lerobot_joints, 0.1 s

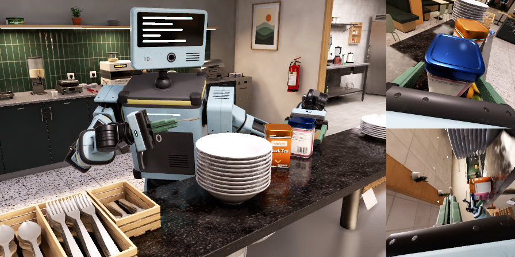R joints 85 3 -44 74 -53 40 -150, 547 143 138, -1 96 27, 1 27 -96, 2. L joints -3 59 71 116 -79 81 -18, 361 529 57, 83 -35 -43, -39 -92 -1, 110. Torso joints 472. Camera 1451 343 383, -95 -15 -27, -15 99 0
{"right_j1.pos": 84.8, "right_j2.pos": 3.3, "right_j3.pos": -44.1, "right_j4.pos": 74.2, "right_j5.pos": -53.3, "right_j6.pos": 40.3, "right_j7.pos": -150.4, "right_grip.pos": 2, "left_j1.pos": -3.0, "left_j2.pos": 58.9, "left_j3.pos": 70.7, "left_j4.pos": 115.7, "left_j5.pos": -78.5, "left_j6.pos": 81.5, "left_j7.pos": -18.3, "left_grip.pos": 100, "t1.pos": 471.9}

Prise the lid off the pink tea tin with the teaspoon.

{"right_j1.pos": 84.7, "right_j2.pos": 3.3, "right_j3.pos": -44.0, "right_j4.pos": 74.2, "right_j5.pos": -53.2, "right_j6.pos": 40.3, "right_j7.pos": -150.4, "right_grip.pos": 0, "left_j1.pos": -3.0, "left_j2.pos": 59.0, "left_j3.pos": 70.4, "left_j4.pos": 115.9, "left_j5.pos": -78.7, "left_j6.pos": 81.0, "left_j7.pos": -18.2, "left_grip.pos": 100, "t1.pos": 471.9}
